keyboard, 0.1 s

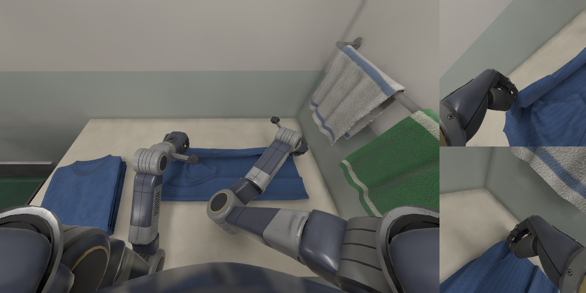R 328 576 399, 1 98 18, 92 -8 38, 0, tips 16 45 122, 22 57 126, 4 55 124, -13 50 122, -27 53 109. L -146 508 351, 3 97 25, -13 25 -96, 0, tips 17 -48 121, 22 -59 126, 3 -53 124, -12 -50 122, -28 -52 109. Base. Head 0 54. Camera 1455, 0 81 58, 100 0 0

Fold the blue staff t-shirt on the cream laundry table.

R> f2 s3 L> a1 f6 s7 i1
